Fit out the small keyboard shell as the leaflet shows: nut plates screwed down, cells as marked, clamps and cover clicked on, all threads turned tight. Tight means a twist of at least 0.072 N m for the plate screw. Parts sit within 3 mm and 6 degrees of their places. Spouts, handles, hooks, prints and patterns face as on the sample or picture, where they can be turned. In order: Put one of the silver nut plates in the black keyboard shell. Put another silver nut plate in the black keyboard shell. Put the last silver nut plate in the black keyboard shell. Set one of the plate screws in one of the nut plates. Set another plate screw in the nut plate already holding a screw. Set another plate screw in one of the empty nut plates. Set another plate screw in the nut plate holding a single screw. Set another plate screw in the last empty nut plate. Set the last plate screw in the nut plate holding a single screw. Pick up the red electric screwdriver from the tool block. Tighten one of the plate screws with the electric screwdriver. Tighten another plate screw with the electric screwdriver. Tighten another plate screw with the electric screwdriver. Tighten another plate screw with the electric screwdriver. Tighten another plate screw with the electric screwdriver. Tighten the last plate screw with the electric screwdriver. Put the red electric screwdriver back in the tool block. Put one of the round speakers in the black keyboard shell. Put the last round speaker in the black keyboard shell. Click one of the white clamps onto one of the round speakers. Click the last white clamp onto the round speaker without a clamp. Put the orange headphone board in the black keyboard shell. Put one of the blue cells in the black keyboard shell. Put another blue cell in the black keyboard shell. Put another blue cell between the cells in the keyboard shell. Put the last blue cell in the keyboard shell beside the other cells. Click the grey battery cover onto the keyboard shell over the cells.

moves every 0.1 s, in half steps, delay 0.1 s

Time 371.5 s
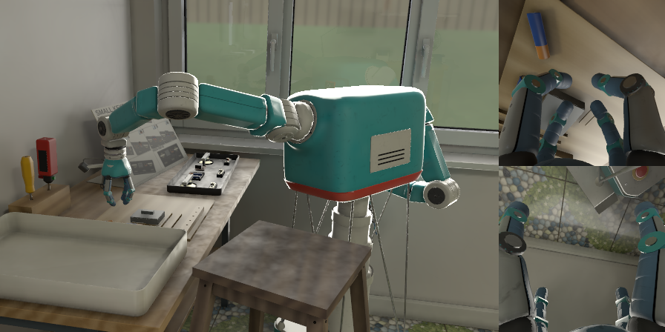C516 R610682671500600496428503569126t500427623i572500623m500572623r428500623e662628623 L404620570500600500407500536033t500523623i523500623m500477623r477500623e456539530

L470498430498490500500
L480500455500494500500
L490500477
L497498492
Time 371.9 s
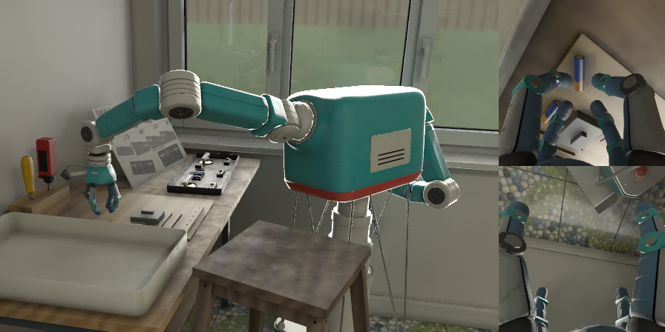C516 R610682671500600496428503569126t500427623i572500623m500572623r428500623e662628623 L399621557501600500405500531033t500523623i523500623m500477623r477500623e457538528

hold
hold
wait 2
L502514500
L504528499
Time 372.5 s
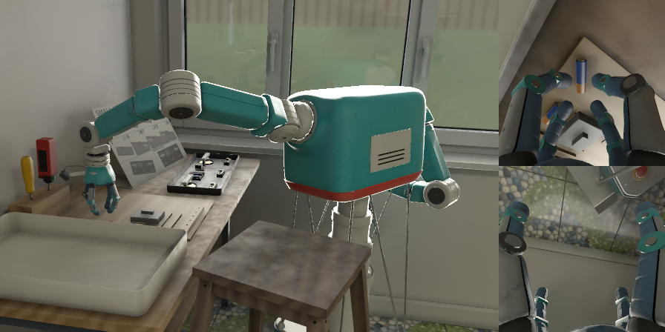C516 R610682671500600496428503569126t500427623i572500623m500572623r428500623e662628623 L399621557500600500405500531033t500523623i523500623m500477623r477500623e457538528

L504532499
L502528502
L502524500
L500522498
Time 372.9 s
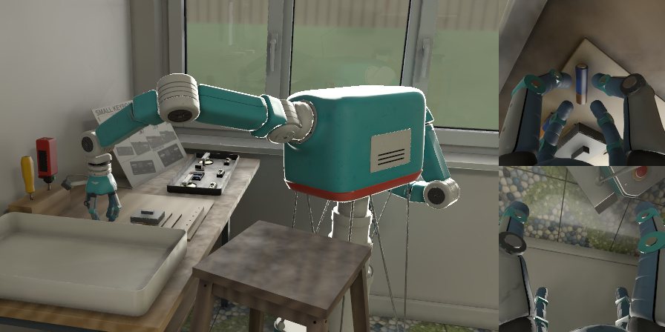C516 R610682671500600496428503569126t500427623i572500623m500572623r428500623e662628623 L399628557501600500405500531033t500523623i523500623m500477623r477500623e456540529

L500512500
hold
hold
hold
Lt500495500i495500500m500505500r505500500
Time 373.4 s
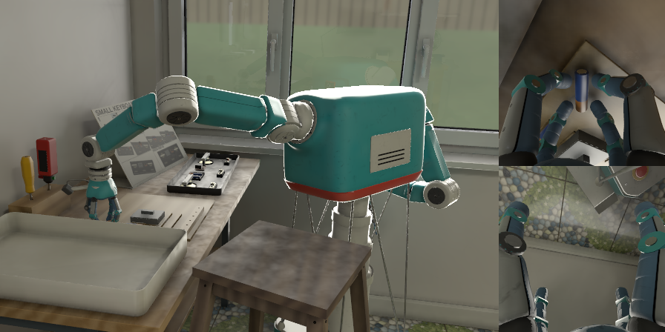C516 R610682671500600496428503569126t500427623i572500623m500572623r428500623e662628623 L399630557500600500405500531033t500523623i523500623m500477623r477500623e455542529

hold
Lt500495500i495500500m500505500r505500500
Lt500495500i494500500m500505500r506500500
Lt500495500i495500500m500505500r505500500
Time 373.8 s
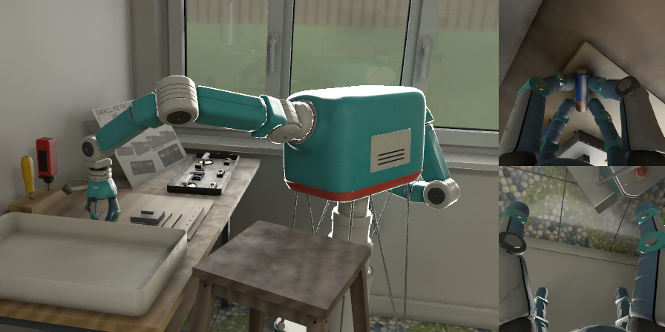C516 R610682671500600496428503569126t500427623i572500623m500572623r428500623e662628623 L399630557500600500405500531023t500518623i518500623m500481623r482500623e455542529

Lt500499500i499500500m500505500r506500500
Lt500496498i493500497m500506497r506500497
Lt500490494i484500491m500514492r514500491
Lt500484491i477500486m500521487r522500486
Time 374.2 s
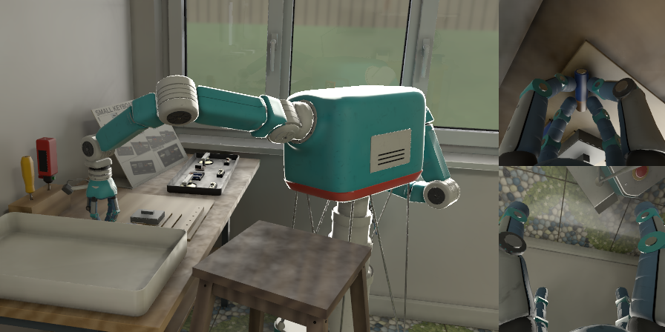C516 R610682671500600496428503569126t500427623i572500623m500572623r428500623e662628623 L399630557500600500405500531017t500515623i515500623m500485623r485500623e455542529

hold
Li479500487m500521487r521500487
hold
Lt500488493
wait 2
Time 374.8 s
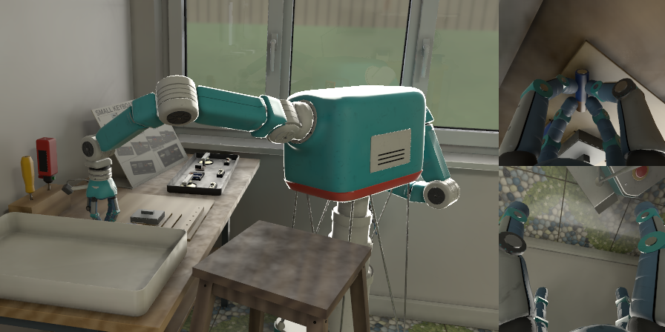C516 R610682671500600496428503569126t500427623i572500623m500572623r428500623e662628623 L399630557500600500405500531015t500513622i515500623m500485623r486500622e455542529

L500484500
L500466502
L507448515500502502500
L516442536500506500500
